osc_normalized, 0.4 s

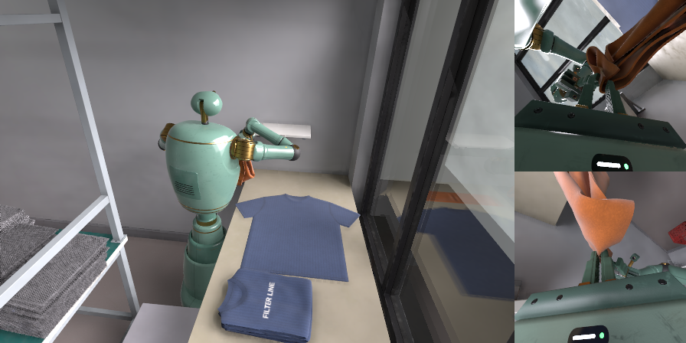R 362 -32 1108, 19 54 -82, -94 33 0, 6. L 363 34 1095, -16 -98 -9, 82 -8 -56, 21. Base. Camera -1191 -948 1877, 79 40 -47, 46 -89 1

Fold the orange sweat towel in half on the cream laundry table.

[0.000, 0.000, 0.000, 0.000, 0.000, 0.000, 0.92, -0.016, -0.098, -0.011, 0.000, 0.000, 0.000, 0.61, 0.000, 0.000, 0.000]
